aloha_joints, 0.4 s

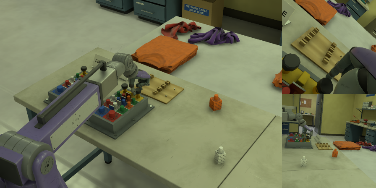R joints -31 91 93 -6 -56 12, 634 356 102, -2 0 -100, 93 37 -2, 13, tips 15 25 122, 15 70 123, 6 35 80, -8 30 75, -18 32 65. Torso joints 652. Base. Camera -58 -935 1115, 39 72 -58, 87 -50 -3
[-0.548, 1.593, 0.093, -0.113, -0.972, 0.202, 0.14, 0.015, 0.025, 0.122, 0.015, 0.070, 0.123, 0.006, 0.035, 0.080, -0.008, 0.030, 0.075, -0.018, 0.032, 0.065, 0.652, 0.000, 0.000, 0.000]

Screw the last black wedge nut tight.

[-0.549, 1.593, 0.094, -0.113, -0.973, 0.203, 0.06, -0.004, 0.031, 0.122, 0.033, 0.064, 0.122, 0.006, 0.035, 0.080, -0.008, 0.030, 0.075, -0.017, 0.032, 0.064, 0.652, 0.000, 0.000, 0.000]
